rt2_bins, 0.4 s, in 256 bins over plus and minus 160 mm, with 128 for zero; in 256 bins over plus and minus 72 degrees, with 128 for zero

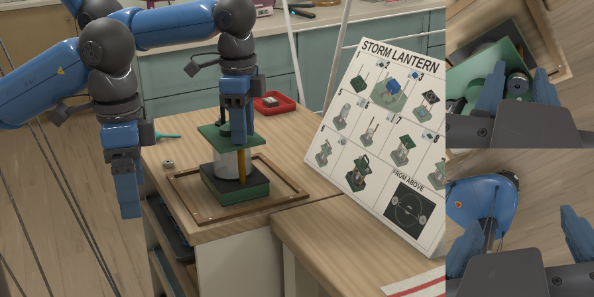R 312 -334 160, 1 0 -100, 0 -100 0, 94. L 508 -111 145, 0 0 -100, -43 -90 0, 35. Base. Camera 404 -1068 539, 6 91 -40, 99 -10 -8

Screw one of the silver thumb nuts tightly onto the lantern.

0 128 128 128 128 128 128 0 125 125 128 128 128 62 214 128 128 128
